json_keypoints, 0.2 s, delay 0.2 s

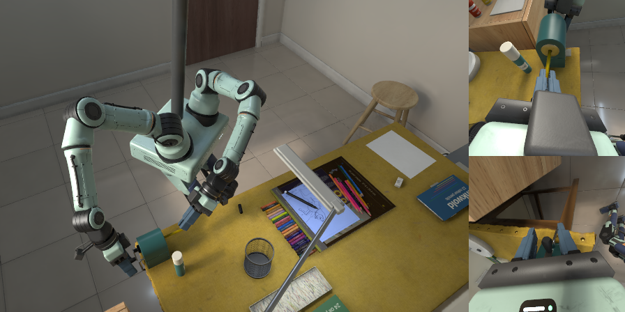R 53 -615 22, 40 -3 -92, -76 55 -35, 42. L 162 -450 95, -31 -77 -56, -76 55 -34, 7. Camera 512 -897 1015, -26 63 -73, 91 40 2
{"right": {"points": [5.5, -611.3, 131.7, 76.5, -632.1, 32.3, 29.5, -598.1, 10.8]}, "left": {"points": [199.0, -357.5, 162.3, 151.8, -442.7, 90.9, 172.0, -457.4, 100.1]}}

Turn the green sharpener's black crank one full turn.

{"right": {"points": [6.6, -613.7, 127.0, 77.6, -634.4, 27.6, 30.6, -600.4, 6.1]}, "left": {"points": [189.3, -368.2, 160.9, 143.7, -455.6, 91.9, 158.9, -466.7, 98.7]}}
